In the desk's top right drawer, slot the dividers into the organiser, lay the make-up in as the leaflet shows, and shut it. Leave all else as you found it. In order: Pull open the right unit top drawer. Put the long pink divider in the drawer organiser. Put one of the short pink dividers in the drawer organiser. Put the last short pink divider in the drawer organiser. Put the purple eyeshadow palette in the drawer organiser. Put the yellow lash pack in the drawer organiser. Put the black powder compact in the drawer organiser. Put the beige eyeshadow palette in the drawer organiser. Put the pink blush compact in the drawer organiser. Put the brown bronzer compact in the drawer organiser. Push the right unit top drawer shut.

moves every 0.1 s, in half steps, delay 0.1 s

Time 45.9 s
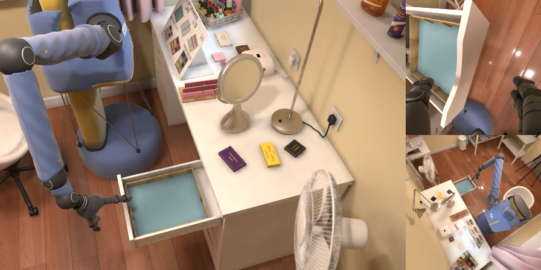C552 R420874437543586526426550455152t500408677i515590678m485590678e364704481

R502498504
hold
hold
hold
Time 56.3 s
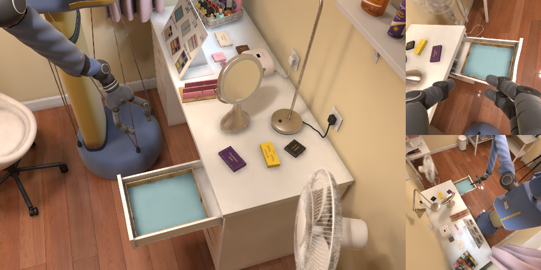C552 R449806501547584474419529449056t500454677i515532678m485532678e385641458

R553544581494488503500t500512500i500488500m500488500
R557542578496486503500t500512500i500495500m500495500e617580499
R559540578497484505500t500512500i500495500m500495500e604570506
R561538579497482507500t500512500i500496500m500496500
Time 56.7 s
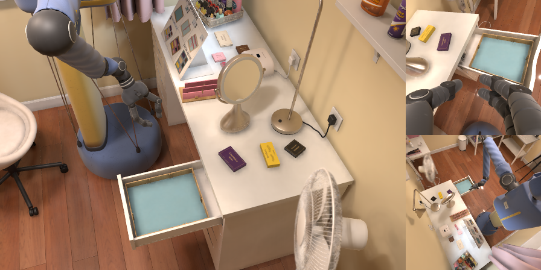C552 R461816518548585476424526441030t500468677i515521678m485521678e411662456

R561536579499482506500t500505500i500499500m500499500
R565532579499480506500t500505498i500493498m500493498
R567530578499476506500t500504500i500499500m500499500e545538513
R569526574499474508500t500506499i500496499m500496499e536532512
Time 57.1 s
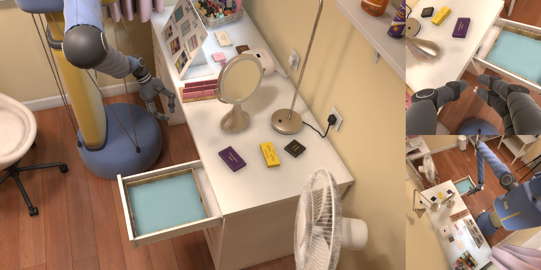C552 R476824535547586481432521430016t500477676i515516677m485516677e429675459

R576524579500470510500t500498501i500502501m500502501
R579520578498470512500t500501500i500499500m500499500
R576512571498470514500t500501501i500502501m500502501
R578506571496470515500
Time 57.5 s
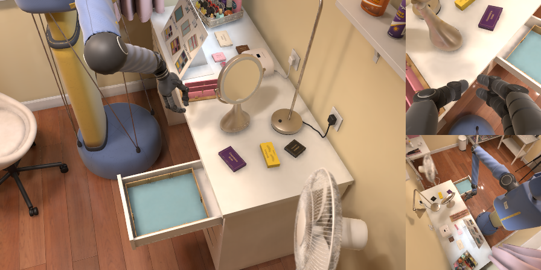C552 R492830551544589489448516416014t500479676i515516678m485516678e441684463

R578500571497468517500
R580496572495468519500e601522547
R580492572495468519500e606516556
R583486574495468519500e607512564
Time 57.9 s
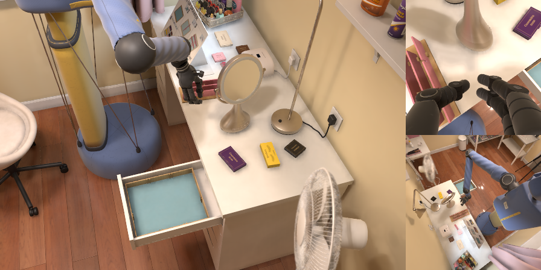C552 R509830567535593496468508406013t500481677i515517678m485517678e460690472

R579484574495470521500
R577480577496470523500
R578478581496470523500
R576480581496470523500
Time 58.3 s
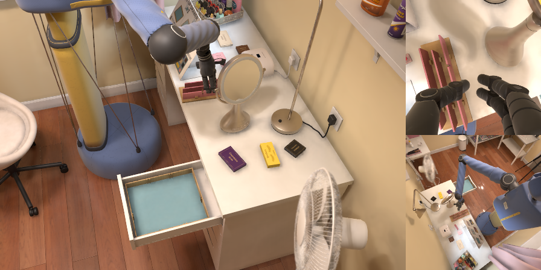C552 R526827583522598500491502400013t500481677i515517678m485517678e482693485

R573492579496468525500e597500590
R567506574498466525500e590502593
R552520560497472521500
R530532536498480512500
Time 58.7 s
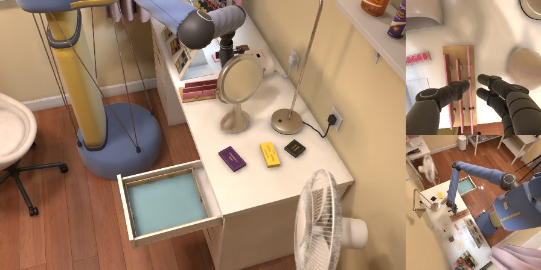C552 R542828599504600501515500401013t500481677i515517678m485517678e503693505

R510526513499488506500
hold
hold
R498496502500500498500
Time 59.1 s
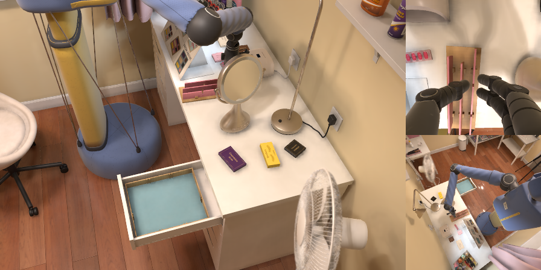C552 R544832602499600500522500402013t500481677i515517678m485517678e509696513

hold
hold
hold
R496498501
